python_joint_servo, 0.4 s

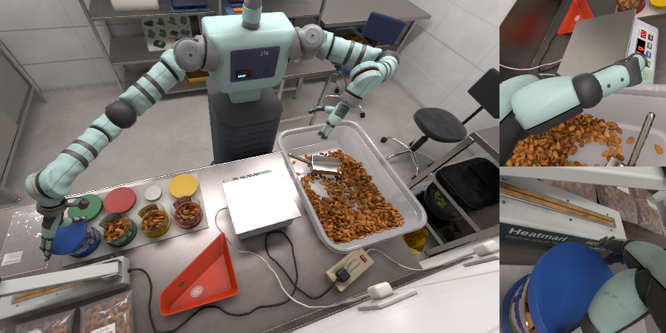R joints 35 62 3 42 64 -79 36, 470 -705 104, -11 9 -99, 70 -70 -14, 81, tips 13 -14 102, 22 119 84, 3 111 100. L joints 60 72 -38 123 121 -90 51, 386 168 266, -26 -2 -96, -71 68 18, 26, tips 85 -31 68, 19 -68 88, 4 -71 93. Torso joints 314. Base. Camera 836 -293 838, -52 23 -82, 30 95 7
right.servo_j([0.610, 1.080, 0.056, 0.736, 1.121, -1.383, 0.632])
right.gripper.move(0.081)
right.move_thumb(0.013, -0.014, 0.102)
right.move_index(0.022, 0.119, 0.084)
right.move_middle(0.003, 0.111, 0.100)
left.servo_j([1.049, 1.250, -0.667, 2.153, 2.121, -1.574, 0.892])
left.gripper.move(0.026)
left.move_thumb(0.085, -0.031, 0.068)
left.move_index(0.019, -0.068, 0.088)
left.move_middle(0.004, -0.071, 0.093)
torso.move(0.314)
base.move(0.000, 0.000, 0.000)

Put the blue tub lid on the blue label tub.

right.servo_j([0.546, 1.080, 0.071, 0.815, 1.124, -1.376, 0.672])
right.move_thumb(0.012, -0.010, 0.103)
right.move_middle(0.004, 0.106, 0.102)
left.move_index(0.019, -0.068, 0.089)
left.move_middle(0.005, -0.071, 0.094)
